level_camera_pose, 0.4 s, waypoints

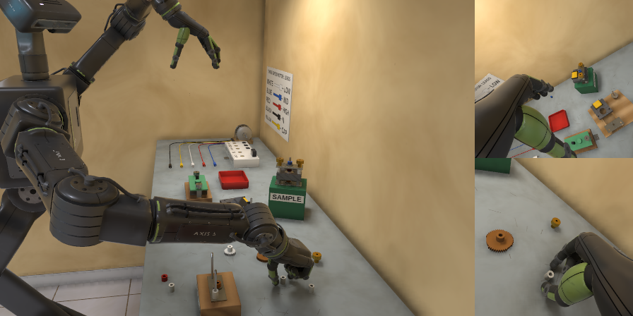R 115 512 696, -6 98 19, 87 -4 49, 14, tips 15 26 124, 15 67 126, 6 44 74, -10 40 66, -22 39 60. L -113 76 1025, 0 100 0, -96 0 -29, 96, tips 15 12 123, 21 -106 124, 4 -106 125, -13 -107 122, -28 -104 102. Base. Camera 530, 1 32 95, 100 -2 0
R529628424494598519587496549014t500500500i500500500m500500500r500500500l500500500 L472519506500600500404500471096t500500500i500500500m500500500r500500500l500500500 B500500500

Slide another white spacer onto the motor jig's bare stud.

R529628424494598519587496549006t500505500i501494500
